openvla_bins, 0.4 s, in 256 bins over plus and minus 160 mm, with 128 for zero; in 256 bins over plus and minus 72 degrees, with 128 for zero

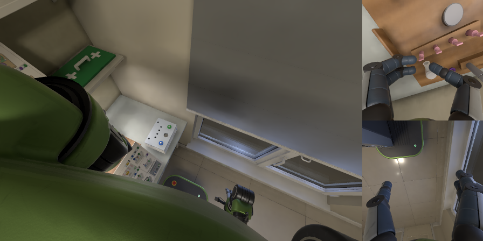R 250 475 792, 5 38 92, 42 -85 33, 126, tips 0 -75 146, 12 74 147, -12 74 147. L -556 108 1008, 0 47 88, -83 49 -26, 22, tips 0 20 130, 12 -19 130, -12 -19 130. Base. Head 25 62. Camera 1018, 0 -47 -88

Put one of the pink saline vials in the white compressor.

128 128 128 128 128 128 255 128 128 128 128 128 128 128 128 128 128 136 143 128 128 128 45 128 128 128 128 128 128 128 128 128 128 128 128 128 128
